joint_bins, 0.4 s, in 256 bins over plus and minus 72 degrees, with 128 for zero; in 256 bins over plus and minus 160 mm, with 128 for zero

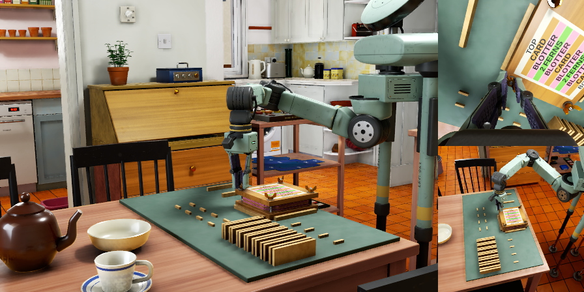R joints 43 106 -83 110 -72 92 20, 664 110 837, -1 0 -100, -74 67 1, 13. Torso joints 543. Base. Camera 946 1601 1199, -14 -98 -16, -99 15 -2

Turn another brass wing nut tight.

128 128 128 128 128 128 128 0 128 128 128 128
